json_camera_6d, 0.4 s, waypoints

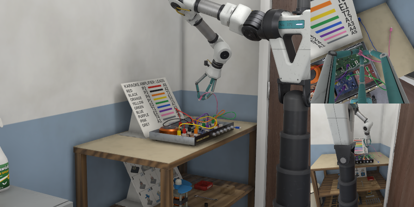R 255 -32 2479, -30 79 53, 95 26 15, 4, tips 0 -18 199, 4 1 200, -4 1 200. Base. Camera 1345, 0 -99 -15
{"arm": {"position": [0.255, -0.032, 2.479], "rotation": [0.018, -0.549, 0.835, 0.953, 0.261, 0.152], "gripper": 0.004, "thumb": [0.000, -0.018, 0.199], "index": [0.004, 0.001, 0.200], "middle": [-0.004, 0.001, 0.200]}, "base": [0.000, 0.000, 0.000]}

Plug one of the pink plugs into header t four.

{"arm": {"position": [0.302, -0.044, 2.452], "rotation": [-0.472, -0.475, 0.743, 0.877, -0.166, 0.451], "gripper": 0.014, "thumb": [0.000, -0.007, 0.196], "index": [-0.014, -0.008, 0.192], "middle": [0.015, -0.008, 0.191]}, "base": [0.000, 0.000, 0.001]}
